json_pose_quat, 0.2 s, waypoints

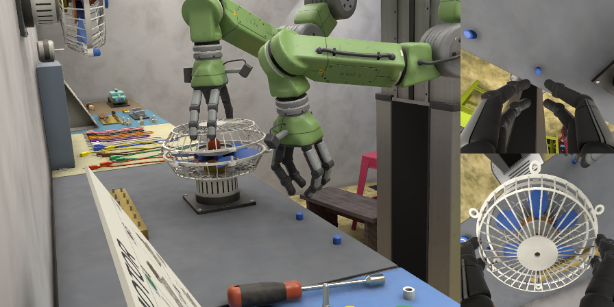R 390 -52 158, 0 -1 -100, 50 87 0, 126, tips 19 -92 135, 18 93 135, -18 93 135, -18 -92 135. L 268 125 62, -15 -8 -98, 50 -87 0, 21, tips 19 18 147, 18 -19 146, -18 -19 147, -18 19 146. Base. Camera 702 1013 355, -30 -93 -22, -94 32 -7
{"right": {"position": [0.390, -0.052, 0.158], "rotation": [0.001, 0.257, 0.966, -0.003], "gripper": 0.126, "thumb": [0.019, -0.092, 0.135], "index": [0.018, 0.093, 0.135], "middle": [-0.018, 0.093, 0.135], "ring": [-0.018, -0.092, 0.135]}, "left": {"position": [0.268, 0.125, 0.062], "rotation": [0.021, 0.963, 0.256, -0.086], "gripper": 0.021, "thumb": [0.019, 0.018, 0.147], "index": [0.018, -0.019, 0.146], "middle": [-0.018, -0.019, 0.147], "ring": [-0.018, 0.019, 0.146]}, "base": [0.000, 0.000, 0.000]}

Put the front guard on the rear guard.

{"right": {"rotation": [0.000, 0.258, 0.966, -0.002], "thumb": [0.018, -0.082, 0.140], "index": [0.018, 0.079, 0.143], "middle": [-0.018, 0.081, 0.142], "ring": [-0.018, -0.079, 0.142]}, "left": {"position": [0.268, 0.124, 0.062], "thumb": [0.019, 0.018, 0.146]}}
